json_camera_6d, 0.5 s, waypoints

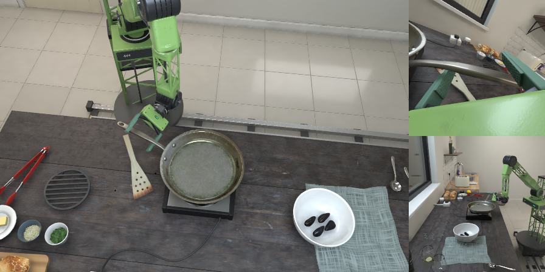R -257 13 1324, -43 74 -52, -67 -65 -37, 104. Base. Camera 1255, 3 -56 -83
{"arm": {"position": [-0.257, 0.013, 1.324], "rotation": [0.606, -0.184, -0.774, -0.666, -0.649, -0.367], "gripper": 0.104}, "base": [0.000, 0.000, 0.000]}

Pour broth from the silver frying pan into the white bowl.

{"arm": {"position": [-0.259, 0.015, 1.322], "rotation": [0.605, -0.185, -0.774, -0.668, -0.647, -0.368], "gripper": 0.104}, "base": [0.000, 0.000, 0.000]}
